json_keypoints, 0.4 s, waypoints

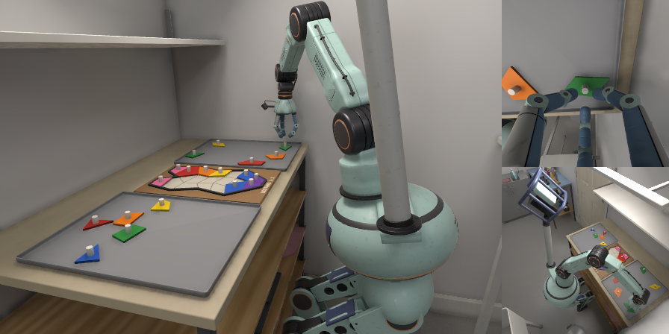R 259 -468 64, 1 0 -100, -56 -83 0, 27, tips 0 -22 146, 18 10 146, -19 11 146. Base. Camera -13 917 404, 28 -90 -33, -96 -28 -4
{"arm": {"points": [258.2, -467.9, 184.3, 272.4, -448.7, 64.4, 246.2, -487.5, 64.2], "thumb": [0.0, -21.5, 146.0], "index": [18.4, 10.2, 146.2], "middle": [-18.9, 10.6, 146.2]}, "base": [0.0, 0.0, 0.000]}

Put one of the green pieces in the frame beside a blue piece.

{"arm": {"points": [257.5, -468.0, 155.1, 270.1, -451.1, 35.2, 247.0, -485.3, 35.0], "thumb": [0.0, -17.5, 146.0], "index": [14.4, 8.2, 146.2], "middle": [-14.9, 8.6, 146.2]}, "base": [0.1, -0.1, 0.000]}
